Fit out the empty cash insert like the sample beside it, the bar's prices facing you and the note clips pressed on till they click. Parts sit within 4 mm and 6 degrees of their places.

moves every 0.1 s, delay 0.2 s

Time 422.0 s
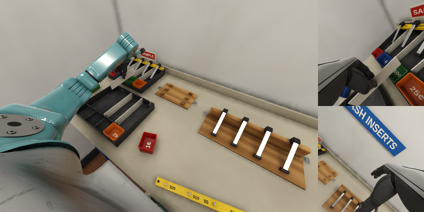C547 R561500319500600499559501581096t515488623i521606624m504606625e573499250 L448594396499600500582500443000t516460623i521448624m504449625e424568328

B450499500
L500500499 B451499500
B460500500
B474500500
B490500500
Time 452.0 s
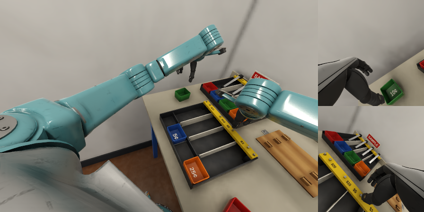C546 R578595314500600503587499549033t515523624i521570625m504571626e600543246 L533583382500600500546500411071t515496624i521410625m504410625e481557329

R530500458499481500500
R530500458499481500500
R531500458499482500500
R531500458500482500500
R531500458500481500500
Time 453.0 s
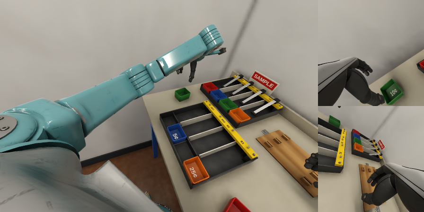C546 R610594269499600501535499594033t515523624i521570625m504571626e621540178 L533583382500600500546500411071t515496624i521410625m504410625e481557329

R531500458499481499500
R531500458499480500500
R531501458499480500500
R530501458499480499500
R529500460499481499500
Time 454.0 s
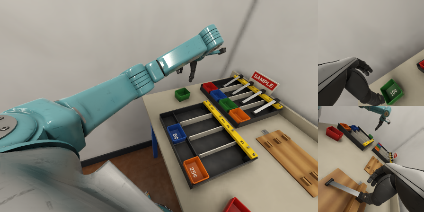C546 R641594227500600501471499596033t515523624i521570625m504571626e608540148 L533583382500600500546500411071t515496624i521410625m504410625e481557329

hold
R500501500
R500504500
R500508499t500503500i500498500m500497500
R499514499t500505500i500496500m500494500
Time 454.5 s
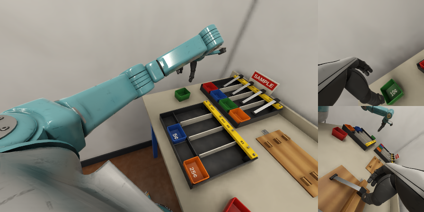C546 R642595225501600500468500595033t515523624i521570625m504571626e608540149 L533583382500600500546500411071t515496624i521410625m504410625e481557329

R499518499t500505500i500496500
R500515499t500505500i500496500m500494500
R500510499500501500500t500505500i500496500m500494500
R500505499t500504500i500496500m500494500
Rt500504500i500496500m500500499
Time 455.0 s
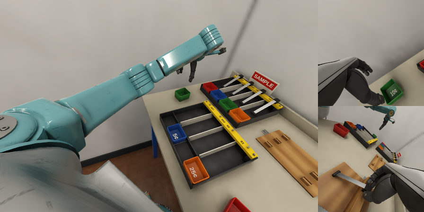C546 R642602224500600500468500595021t515529625i521565625m504564626e609540149 L533583382500600500546500411071t515496624i521410625m504410625e481557329

Rt500501499i500499500m500498499
Rt500505498i500498499m500497498
Rt501509497i500495498m501494498
Rt501510497i500493498
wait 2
R500494500
R499486501
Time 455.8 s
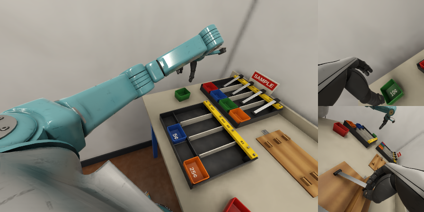C546 R642602224501600500468500595016t516532624i521563625m504562625e609540149 L533583382500600500546500411071t515496624i521410625m504410625e481557329

R494474508
R487464517
R480462526
R476465532
R472472537
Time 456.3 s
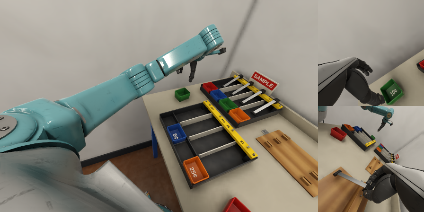C546 R639592228501600500468500595016t516532624i521562625m505562625e608539149 L533583382500600500546500411071t515496624i521410625m504410625e481557329

R469480540
R467490542500499501500e514496525
R467496543e515494528
R467499543
R467500543
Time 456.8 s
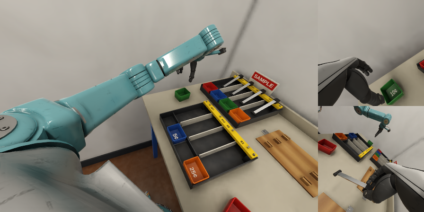C546 R624580248500600500468500595016t516532624i521562625m505562625e614538158 L533584382499600500546500411071t515496624i521410625m504410625e481557329

R467501544
R467500543
R466500543e507493544
R466500543e504491547
R467500543
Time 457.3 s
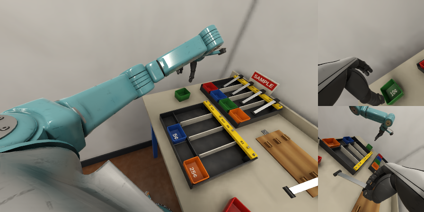C546 R607580271500600499468501595016t516532624i521562625m505562625e621536178 L533583382499600500546500411071t515496624i521410625m504410625e481557329

R467500543
R467501543
R468504543
R469512541e488500547
R471521538e486505544
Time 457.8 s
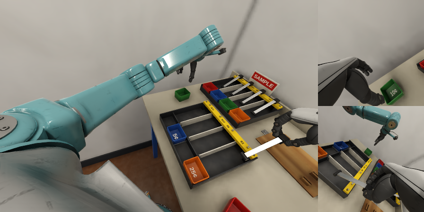C546 R589580294500600499468501595016t516532624i521562625m505562625e621533204 L533583382499600500546500411071t515496624i521410625m504410625e481557329

R476530531e487510535
R482535523
R490529513
R496519505
R500509501
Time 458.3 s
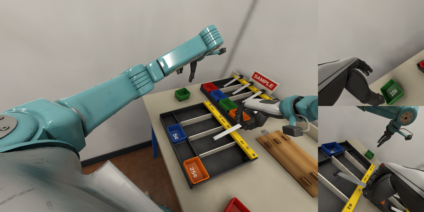C546 R575592313500600499468501595016t516532624i521562625m505562625e614537226 L533583382500600500546500411071t515496624i521410625m504410625e481557329

hold
hold
R500500499
R500500499500499500500t501512497i499493498
R500503500499497500500t502520493i499487495m500492497
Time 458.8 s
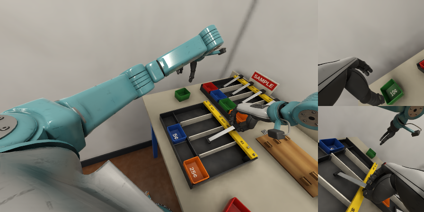C546 R574597314500600500468500595016t516532624i521562625m505562625e613539227 L533584382500600500546500411071t515496624i521410625m504410625e481557329

R500506501499496501500t502524491i499485494m500491497
R500507501499496501500t502524491
R500506500
R500506500
R500507500m500491496
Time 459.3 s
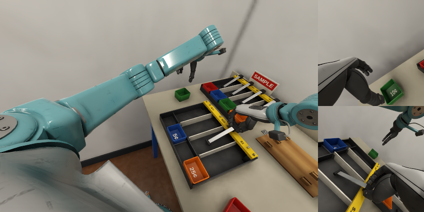C546 R574599314499600499463501593014t516532624i521562625m504561625e613541228 L533584382500600500546500411071t515496624i521410625m504410625e481557329

R500506500
R500504500
hold
hold
R501506500
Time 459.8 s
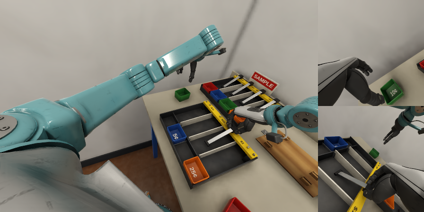C546 R574602315499600499463501593014t516532624i521562625m504561625e613543228 L533583382500600500546500411071t515496624i521410625m504410625e481557329

R500510500500499500500
R500514499
R501519499499499500500
R501520499
R501519499
R501517498
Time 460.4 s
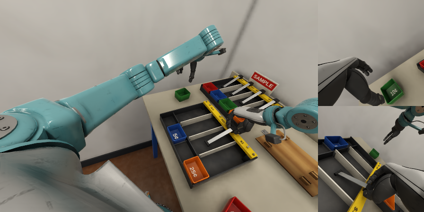C546 R574603315499600500462499592014t516531624i521561624m504560624e613544229 L533583382500600500546500411071t515496624i521410625m504410625e482557330

R501514498
R501507498
R501499498
R501495498e500493501
R500493499
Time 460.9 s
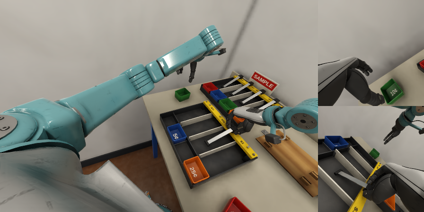C546 R574603315499600500461500592014t516531624i521560624m504559624e613544228 L533584382500600500546500411071t515496624i521410625m504410625e482557330

R500493499
hold
hold
Ri499485495m501490496
Rt501518494i500489496m501493497
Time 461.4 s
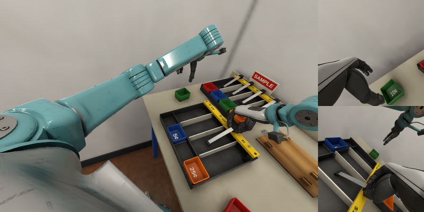C546 R574601315499600499461501592014t516532624i521562624m504561625e613542228 L533583382500600500546500411071t515496624i521410625m504410625e481557329

R500501499t500506498i500496499m500497499
R501502499t500499500i501500500m499500500
R501503499t500499500i500501500m500501500
R500503499t500498500i500502500m500502500
Rt500498500i500502500m500502500
Rt500494500i500505500m500506500
R500500500i500506500
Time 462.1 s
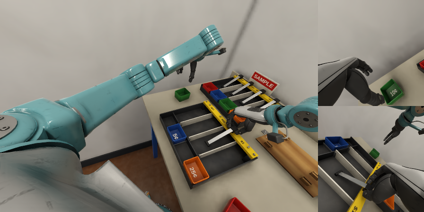C546 R574602315499600499461501592019t516530624i521564625m504563626e613542228 L533583382500600500546500411071t515496624i521410625m504410625e481557329

Rt499496500i500504500
R501498500t499499500i500501500
R502489497
R505480492
R513481481
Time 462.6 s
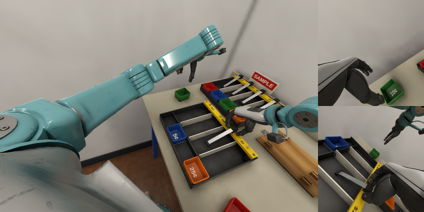C546 R574602314499600499461501592030t516524624i521570625m504569626e613542228 L533584382500600500546500411071t515496624i521410625m504410625e481557329

R521489469t500499500i500501501m500502500
R528496461500501500500
R531499456e514497452
R531500454e511497449
R531500454499501500500
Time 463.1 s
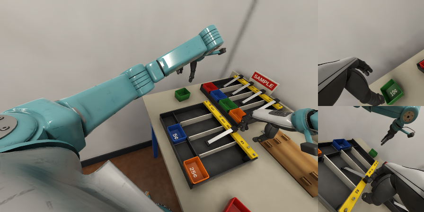C546 R582595302499600499462500593032t515524624i521571626m504570626e619539214 L533584382500600500546500411071t515496624i521410625m504410625e481557329

R531501455
R532500455500501500500
R532500454
R531500454
R531500455499501499500
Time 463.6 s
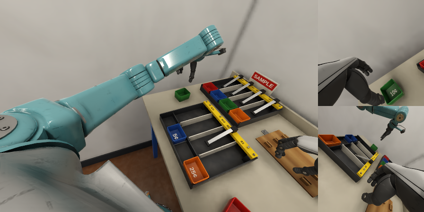C546 R599595278499600499464500593032t515524624i521571626m504571626e622540186 L533584382500600500546500411071t515496624i521410625m504410625e481557329

R531500455
R532500455500501500500
R532500455
R532500455499501500500
R532500455
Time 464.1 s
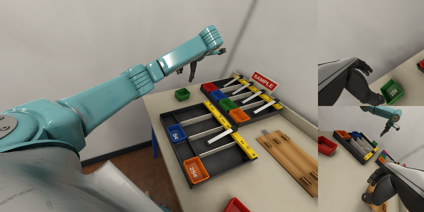C546 R616594253500600500465500594032t515524624i521571626m504571626e616540161 L533584382500600500546500411071t515496624i521410625m504410625e481557329

R532500454500501500500
R531500454e486501478
R531500455e488503482
R532500456499501499500e491502487
R531500457e492500489
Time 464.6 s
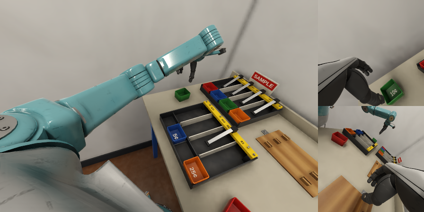C546 R633594228500600500467500594032t515524624i521571626m504571626e607539146 L533583382500600500546500411071t515496624i521410625m504410625e481557329

R527500459499501500500e495501494
R521500469
R514500482
R506500492
hold
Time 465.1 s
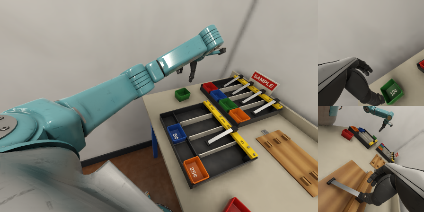C546 R647594207500600500468500595032t515524624i521571626m504571626e603540142 L533583382500600500546500411071t515496624i521410625m504410625e481557329

hold
hold
R501504500
R500508500t500503500i500495500m500496500
R500514500t500505500i500493500m500494500
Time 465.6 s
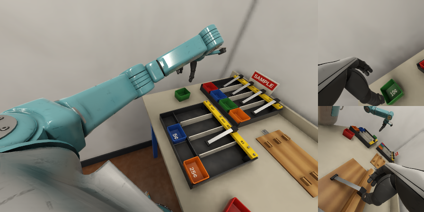C546 R649594204500600499468501595032t515524624i521571626m504571626e603540142 L533583382500600500546500411071t515496624i521410625m504410625e481557329

R499518500t500505500i500493500
R500516500501501500500t500504500i500493499m500494499
R500511500t500504500i500493499m500494499
R500505500t500504500i500498500m500495500
Rt499500500m501500500
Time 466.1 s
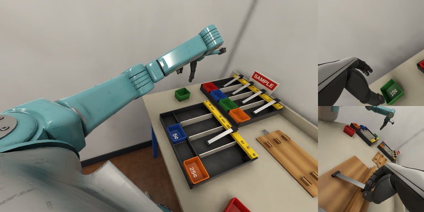C546 R649601204500600500469500595019t515529624i521562626m504563625e603540142 L533583382500600500546500411071t515496624i521410625m504410625e481557329

Rt500504499i500496499m501500500
Rt501508498i500493498m500499499
Rt501510497i499492497m500497498
hold
Rt501510497i499491497m500496499
hold
R500499500
R500494500
R498486501
R493474508
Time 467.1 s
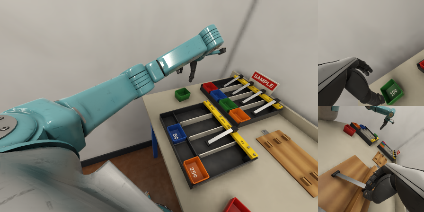C546 R649602205500600500469500595016t515531624i521561625m504562625e604540142 L533583382500600500546500411071t515496624i521410625m504410625e481557329

R487464518
R481462527
R475465532
R471473537
R469481541
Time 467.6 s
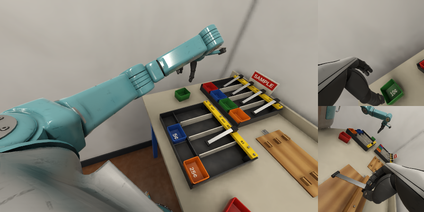C546 R642586213501600500469500595016t515530624i521560625m504561625e603539141 L533583382500600500546500411071t515496624i521410625m504410625e481557329

R468490543
R467497544
R466500544
R466500544500499500500
R466500544
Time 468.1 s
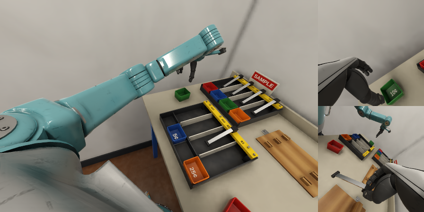C546 R625579236501600500469501595016t515530624i521560625m504561625e608538148 L533583382499600500546500411071t515496624i521410625m504410625e481557329

R467500544e518498533
R467500544501500501500e516495536
R467500544
R466501544
R466501544
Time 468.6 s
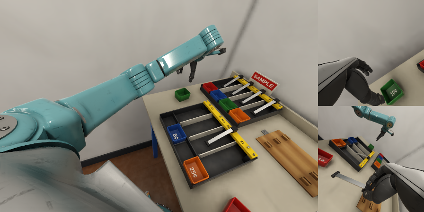C546 R608579260500600499468501595016t515530624i521560625m504561625e617538164 L533584382499600500546500411071t515496624i521410625m504410625e481557329

R467501544e507494550
R467503543
R468511541
R470522539
R476531533
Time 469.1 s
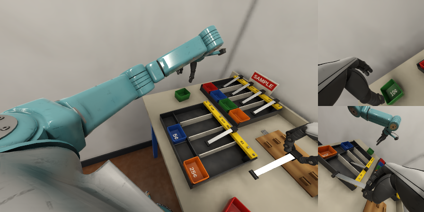C546 R590581283500600499468501595016t515530624i521560625m504561625e622536190 L533584382500600500546500411071t515496624i521410625m504410625e481557329

R482535524
R490529513
R496519505e499506506
R500509501
R501502500
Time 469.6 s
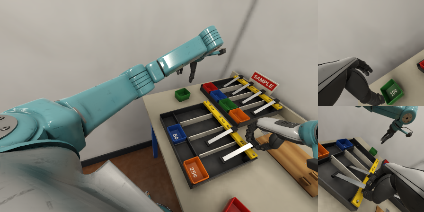C546 R580596296500600499468500595016t515530624i521560625m504561625e620542209 L533584382499600500546500411071t515496624i521410625m504410625e481557329

hold
R500500499
hold
hold
R501503501499499500500t502517495i500488496m500495498
R501506501t503525491i499483494m500492497
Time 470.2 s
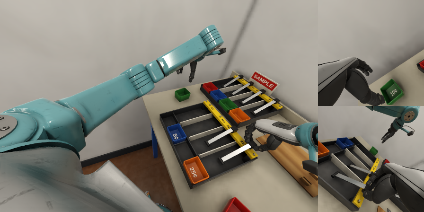C546 R580597296500600500468500595016t515530624i521560625m504561625e620542209 L533584382500600500546500411071t515496624i521410625m504410625e481557329

R501507501499500501500t503526491
R501506501
R501506500i500483493
R500506500i500482493
R500505500
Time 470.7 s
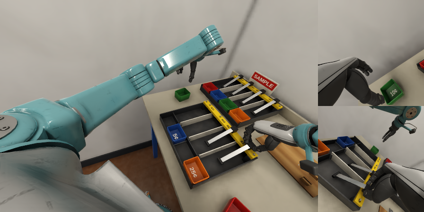C546 R580600297499600499467501595014t515531624i520560626m503561625e620543210 L533584382500600500546500411071t515496624i521410625m504410625e481557329

R500504500
hold
hold
R500506499
R500510499
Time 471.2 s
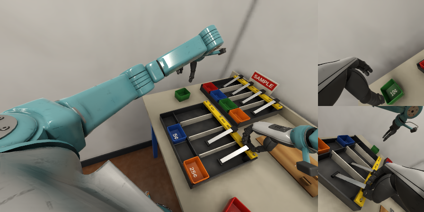C546 R580601297499600499467501595014t515531624i522560626m503561625e620544210 L533584382500600500546500411071t515496624i521410625m504410625e481557329

R500515499
R500519499
R500520499498501500500
hold
R500515498
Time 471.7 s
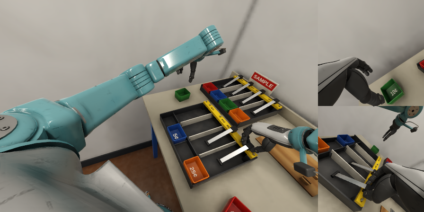C546 R580603298499600500468499595014t515530624i522559625m503560624e620545211 L533584382500600500546500411071t515496624i521410625m504410625e482557330

R500512498
R500505498
R500497498
R500493498
R500491499
R500493499
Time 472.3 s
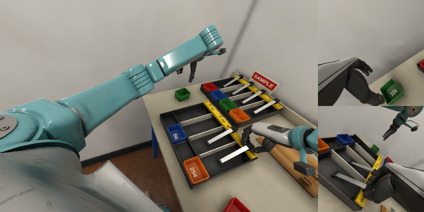C546 R580602297499600498468501595014t515530624i522559625m503560625e620545210 L533584382500600500546500411071t515496624i521410625m504410625e481557329

Rm501492496
hold
hold
R500502498t502519494i498486495m500493498
R500503498t500507498i499495498m500498499
R501504499t500499500i501500500m500501500
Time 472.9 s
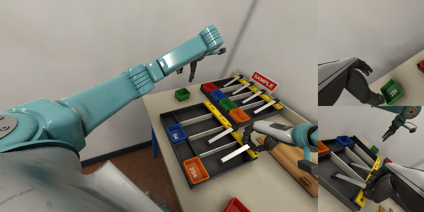C546 R580600297499600499468501595014t515531624i522560626m504561625e620544210 L533584382500600500546500411071t515496624i521410625m504410625e481557329

R501504499t500499500i501501500
Rt500498500i500501500m500501500
Rt500498500i500502500m500502500
R500500500t500495500i500506500m500505500
Ri500508499m500507500
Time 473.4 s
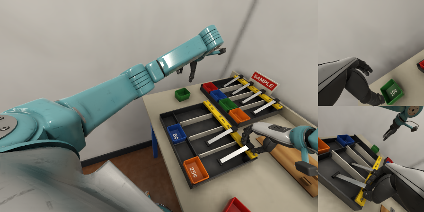C546 R580602297499600498468501595019t515529625i522563626m504563625e620545210 L533584382500600500546500411071t515496624i521410625m504410625e481557329

Ri499505499m500504500
hold
R500496500 L500503500
R500490499 L500508500
R504479495e503486492 L500517499
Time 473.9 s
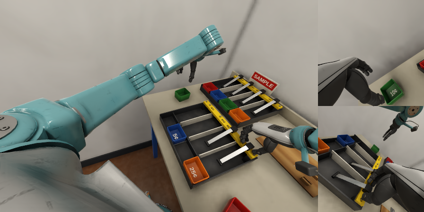C546 R580602297499600498468501595030t515524625i521570625m504569625e620545210 L533584382500600500546500411071t515496624i521410625m504410625e481557329

R509467487 L501527499
R515460478t500499500i500501500m500502500 L501533499
R519461470 L501534498
R524465465 L501528498
R526470461 L500519499
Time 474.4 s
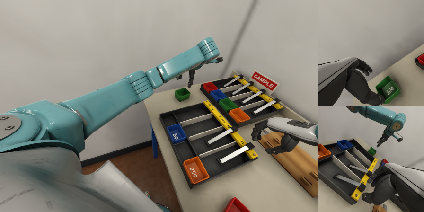C546 R584588291499600499468501595031t515524625i521570625m504569625e621538203 L533594382499600500546500411071t515496624i521410625m504410625e481562328

R528479458500500500500 L500510500
R530489456 L500504500
R532496454
R532499454
R531500454
